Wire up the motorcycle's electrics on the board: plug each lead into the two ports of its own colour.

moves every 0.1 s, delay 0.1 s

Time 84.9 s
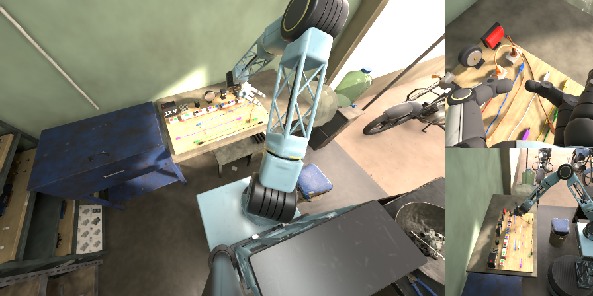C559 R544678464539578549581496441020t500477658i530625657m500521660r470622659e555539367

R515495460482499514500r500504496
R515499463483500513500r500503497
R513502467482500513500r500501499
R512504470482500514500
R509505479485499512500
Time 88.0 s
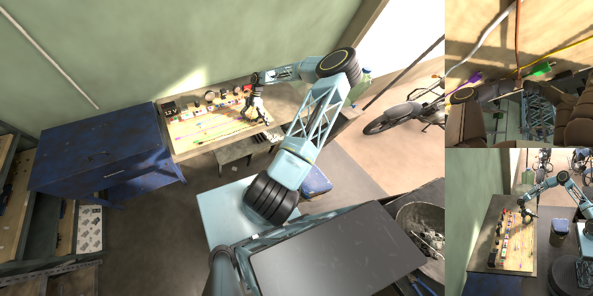C559 R549705427489589456595497470011t500481658i530625657m500516660r470625657e601578373

Rt500499500m500495500
Rt500500499i500498501m500497498r500499501
Rt500503497i500493506m500493495r500493506
Rt500507496i500493506m500491494
R500498500i500492506r500493506
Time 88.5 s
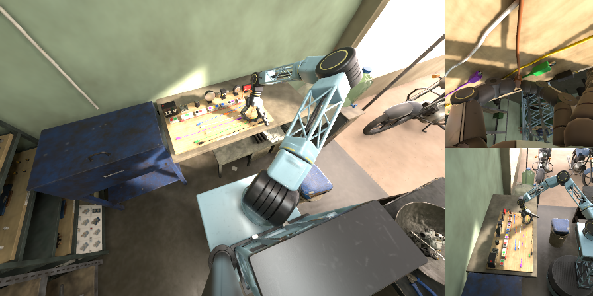C559 R549705427489589456595497470007t500482657i530621660m500512659r470622660e601578373

R500495501500501500500t500507497i500492506m500491495r500492506
R499491504501503499500i500492506m500490495r500492506
R498487509502506499500i500492505r500492506
R497488513502509500500i500492505r500492505
R497493517502512500500i500492505r500492505
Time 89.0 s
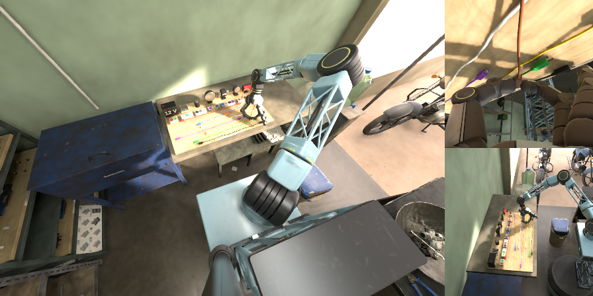C559 R548700430487590458593496463006t500483657i530610668m500513659r470611668e601576372

R497501518502512499500i500492505
R496508517502510499500i500492505r500494503
R497512513501507499500i500492504
R498512508501504500500
R498509503i500494503r500496502
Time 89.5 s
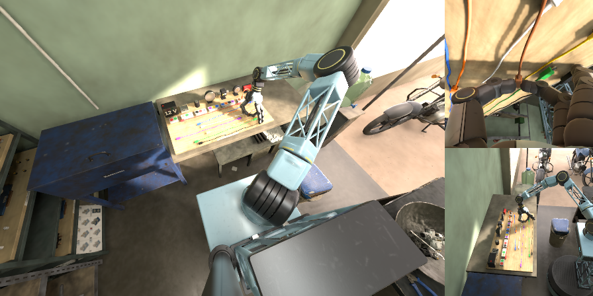C559 R547703438482591463585495447006t500483657i530603672m500513659r470601674e599578374

R499506501i500492504r500495502
hold
R501504500
hold
hold
hold
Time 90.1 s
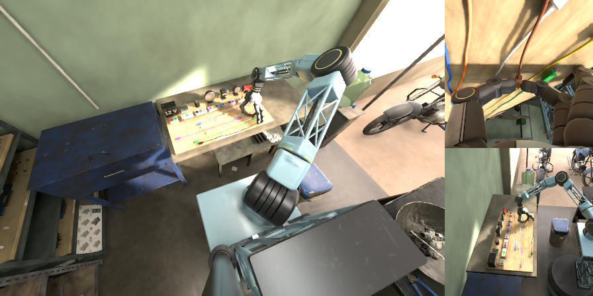C559 R547704439483591463584493446006t500483657i530605671m500513659r470595676e598579375

hold
R500500500500500500500
hold
Ri500492504m500489494r500499500
hold
hold
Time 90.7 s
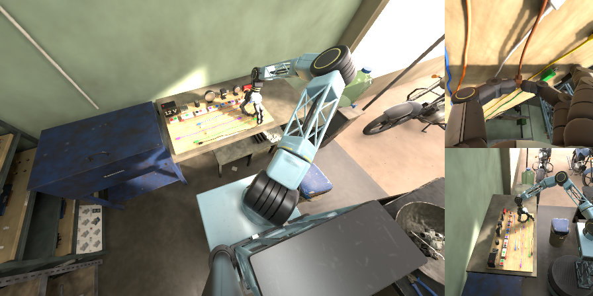C559 R547703439485591463584492446006t500483657i530601673m500512659r470595676e597578376

hold
R500500500500500500500
hold
hold
hold
